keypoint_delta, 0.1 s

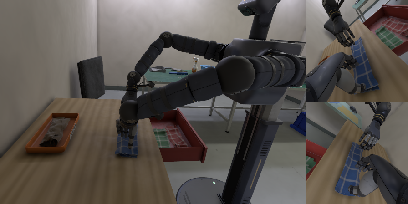R -72 424 851, -1 99 -12, -4 -12 -99, 58, tips 15 10 124, 21 83 125, 4 83 125, -13 84 122, -27 86 110. L -58 425 650, -2 100 9, 21 9 -97, 58, tips 15 -10 125, 21 -83 126, 4 -83 126, -12 -83 122, -27 -86 110. Base. Camera 1279, 3 36 93, 100 -9 0

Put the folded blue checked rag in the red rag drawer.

R494507486495496523509508513t500500500i500500500r500500500l500500500 L493506511496498483511506495t500499500i500500500m500500500l500501500 B500500500
